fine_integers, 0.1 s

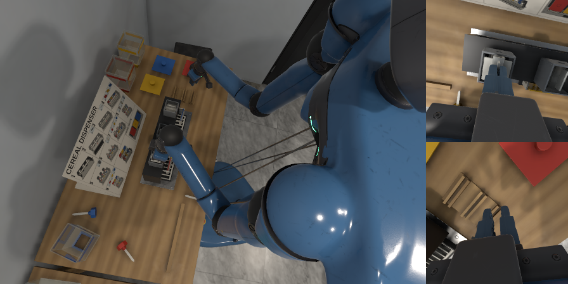R 462 -382 90, 16 -7 -98, -39 -92 0, 14. L 417 71 203, 21 6 -98, 24 -97 -1, 2. Base. Camera 249 336 1179, -1 -39 -92, -90 -40 18
46170,-38205,9030,30327,-6176,2701,1387,41736,7058,20276,-30638,-3657,-3296,247,0,0,0

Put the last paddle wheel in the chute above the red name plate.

46169,-38204,9027,30329,-6177,2701,1387,41751,7055,18948,-30647,-3655,-3299,47,-1,1,0
